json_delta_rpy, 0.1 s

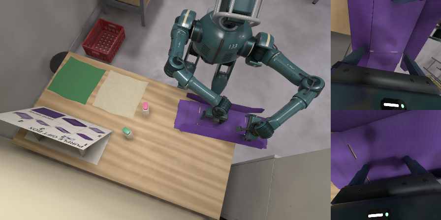R 449 97 835, 0 0 -100, -11 99 0, 101. L 443 275 882, -33 -4 -94, -94 -10 33, 108. Base. Camera 867 -98 1883, -34 -6 -94, -32 94 5

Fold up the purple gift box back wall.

{}
